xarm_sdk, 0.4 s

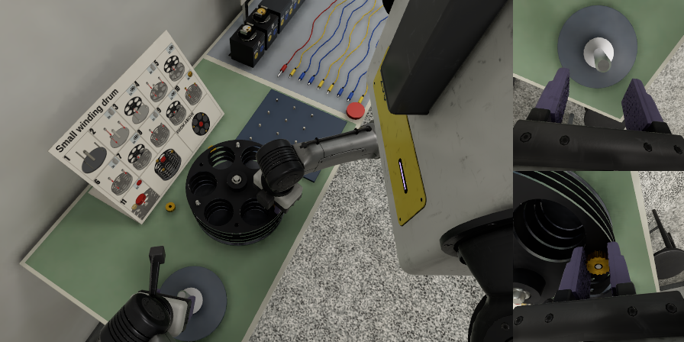R 208 -79 150, 0 0 -100, -74 67 0, 23. L 416 147 164, -6 -30 -95, -99 17 0, 62. Base. Camera 243 225 880, 1 -46 -89, -100 -1 -1
right.set_servo_cartesian([208.2, -78.8, 149.8, 179.9, 0.1, -132.1])
right.set_gripper_position(209)
left.set_servo_cartesian([415.6, 147.4, 164.2, 179.8, -18.0, -99.7])
left.set_gripper_position(563)
base.move(0.0, 0.0, 0.0)

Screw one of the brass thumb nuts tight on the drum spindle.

right.set_servo_cartesian([208.2, -78.8, 150.8, 179.9, 0.1, -132.5])
right.set_gripper_position(327)
left.set_servo_cartesian([415.6, 147.4, 164.1, 179.8, -18.0, -99.7])
base.move(-0.1, -0.1, 0.0)
